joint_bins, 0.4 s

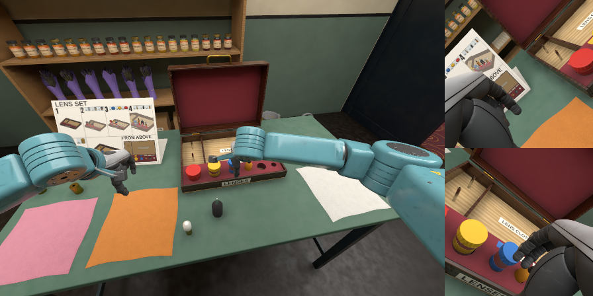R joints 76 28 -84 103 -143 85 -98, 524 -89 149, 1 1 -100, 99 -11 1, 54, tips 15 12 125, 21 81 125, 4 81 126. L joints 57 57 -55 130 43 -87 62, 450 231 202, 0 0 -100, -100 0 0, 38, tips 15 -10 124, 15 -83 125, 6 -44 74. Torso joints 373. Base. Head -5 42. Camera 130 -7 596, 74 -6 -67, -9 -100 0

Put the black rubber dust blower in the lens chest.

133 98 111 147 129 172 190 142 128 128 128 128 128 128 128 128 128 128 128 128 128 128 128 128 102 128 128 128 128 128 128 128 128 128 128 128 128 128 128 128
